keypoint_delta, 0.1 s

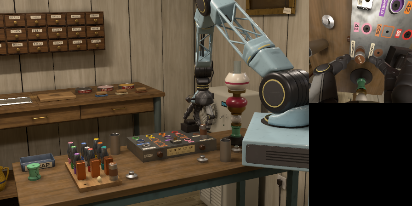R 235 533 1944, 1 100 0, -46 1 89, 52, tips 0 -40 176, 30 125 156, 0 35 178, -30 125 156. Base. Camera 669, -1 21 98, 100 3 0

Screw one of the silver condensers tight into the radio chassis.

R501500500521500525477500475t500503500m500500500r500500500 B500500500
